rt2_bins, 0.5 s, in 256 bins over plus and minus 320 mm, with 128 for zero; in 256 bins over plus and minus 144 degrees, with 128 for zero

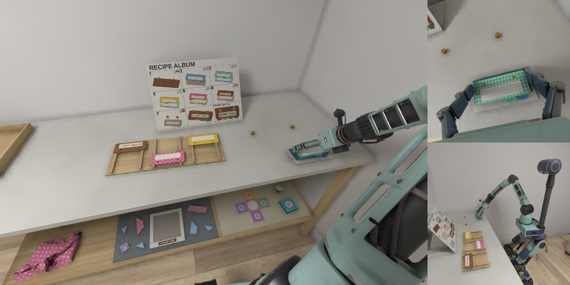R 528 -322 34, 57 8 -82, 13 -99 0, 128. Base. Camera 3 127 579, 73 -7 -68, -10 -99 0

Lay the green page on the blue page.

0 128 128 127 128 128 128 30 128 128 128
